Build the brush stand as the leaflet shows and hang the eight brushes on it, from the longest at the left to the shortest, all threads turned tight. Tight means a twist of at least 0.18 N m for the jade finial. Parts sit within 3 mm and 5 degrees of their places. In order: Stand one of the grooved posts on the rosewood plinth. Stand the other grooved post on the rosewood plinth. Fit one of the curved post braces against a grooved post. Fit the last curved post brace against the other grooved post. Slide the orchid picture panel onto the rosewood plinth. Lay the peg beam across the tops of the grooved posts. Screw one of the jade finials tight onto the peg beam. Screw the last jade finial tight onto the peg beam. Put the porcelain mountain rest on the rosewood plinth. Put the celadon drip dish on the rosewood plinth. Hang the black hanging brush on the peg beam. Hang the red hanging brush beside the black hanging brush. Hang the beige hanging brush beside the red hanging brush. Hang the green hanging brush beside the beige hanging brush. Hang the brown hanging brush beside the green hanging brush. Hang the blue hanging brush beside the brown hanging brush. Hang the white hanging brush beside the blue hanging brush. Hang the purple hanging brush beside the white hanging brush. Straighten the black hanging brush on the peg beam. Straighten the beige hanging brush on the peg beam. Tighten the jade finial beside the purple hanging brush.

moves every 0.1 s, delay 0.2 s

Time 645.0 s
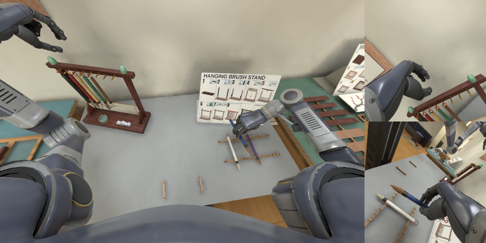C558 R572637317482598495405481476009t515534624i524558625m507559625r490541559l479540554e624594253 L407550354511583554485555418022t515472625i524435625m506435626r490460566l478461560e411596298 E500557

B494535533
R503501499 B497520520
hold
hold
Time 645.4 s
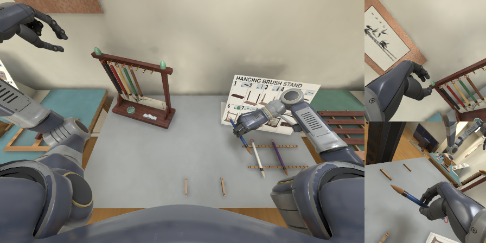C558 R574636317482598495405481476009t515534624i524558625m507559625r490541559l479540554e622594256 L409550354511583555485556418022t515472625i524435625m506435626r490460566l478461560e409596298 E500557

hold
hold
hold
hold
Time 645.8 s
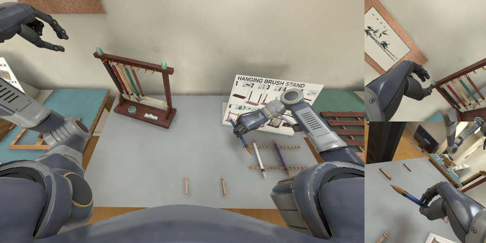C558 R572637317481598495405480476009t515534624i524558625m507559625r490541559l479540554e619594255 L408549354510583555484555418022t515472625i524435625m506435626r490460566l478461560e405596297 E500557

hold
hold
hold
hold
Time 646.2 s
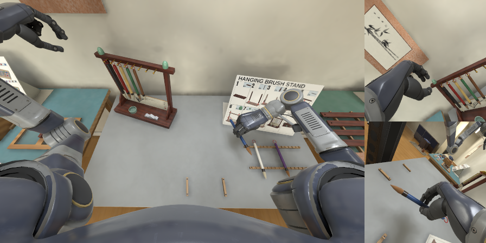C558 R572637317482598495405481476009t515534624i524558625m507559625r490541559l479540554e620594255 L408549354510583555485556418022t515472625i524435625m506435626r490460566l478461560e407596297 E500557

R488494498504501500500
R475488497509503499500
R466484495513505499500
R460481495515506499500e498507485
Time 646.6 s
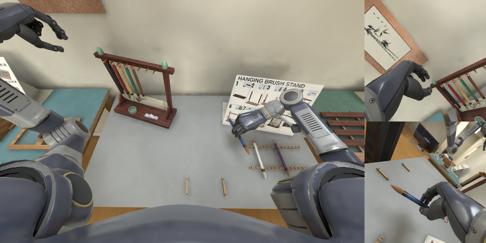C558 R567635317482598501404483477009t515534624i524558625m507559625r490541559l479540554e620595253 L408549354510583555485555418022t515472625i524435625m506435626r490460566l478461560e406596297 E500557

R456479495517506499500e497506489
R454479495518506499500e496507493
R453481498518506499500e495508501
R453483500517506499500e495507511
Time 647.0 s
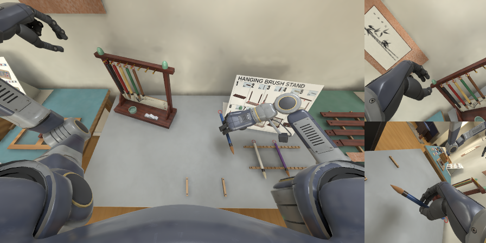C558 R548626317486595527402491482009t515534624i524558625m507559625r490541559l479540554e618598248 L408549354510583555485556418022t515472625i524435625m506435626r490460566l478461560e406596297 E500557

R453485503517505499500
R453487506518505499500
R453489508518506499500
R452489510518506499500
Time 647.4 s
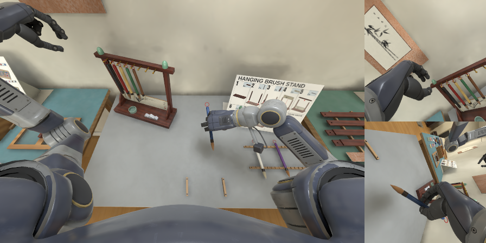C558 R531620319491587549401497488009t515534624i524558625m507559625r490541559l479540554e617600253 L408549354510583555485556418022t515472625i524435625m506435626r490460566l478461560e406596297 E500557

R452490511518506499500
R453492513518506499500
R453494515518506499500
R453495517518506499500
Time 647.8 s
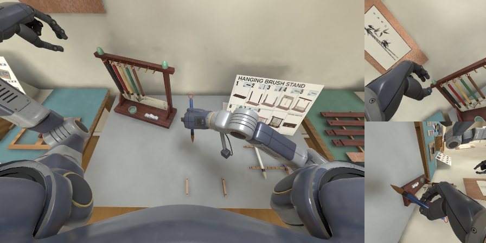C558 R510614325498571570400500497009t515534624i524558625m507559625r490541559l479540554e607607271 L408549354510583555485555418022t515472625i524435625m506435626r490460566l478461560e407596297 E500557

R453496519518506498500
R453498520518506498500
R454500522518506498500
R455502525518506498500
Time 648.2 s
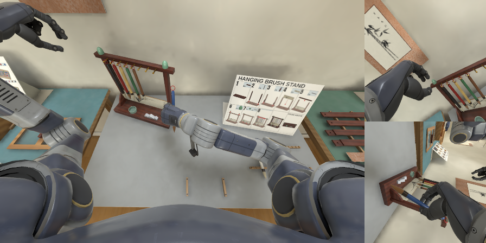C558 R490611334506551586400502506009t515534624i524558625m507559625r490541559l479540554e585615286 L408549354510583555485556418022t515472625i524435625m506435626r490460566l478461560e407596297 E500557

R456503528518506498500
R457505530518506498500
R457506530517505498500e458488515
R459505531516505498500e458485514
